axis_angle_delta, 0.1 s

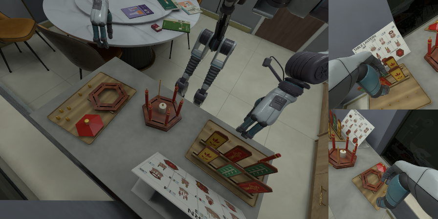R 564 -361 252, 0 0 -100, 91 42 0, 56, tips 21 20 153, 33 96 154, 9 96 154. L 563 365 226, 1 -2 -100, -100 0 -1, 40, tips 21 -28 153, 34 -88 155, 9 -88 155. Base. Camera 970 216 704, -48 -24 -85, -57 81 9

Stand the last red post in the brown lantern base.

right position: 0.0 0.0 0.0; rotation: -0.85 0.52 -0.06 0.1; gripper: 5.6; thumb: 0.0 0.0 0.0; middle: 0.0 0.0 0.0
left position: -0.9 6.0 -0.9; rotation: 0.36 0.58 0.73 0.7; gripper: 4.0; thumb: 0.0 0.0 0.0; index: 0.0 0.0 0.0; middle: 0.0 0.0 0.0
base: 0.0 0.0 0.0
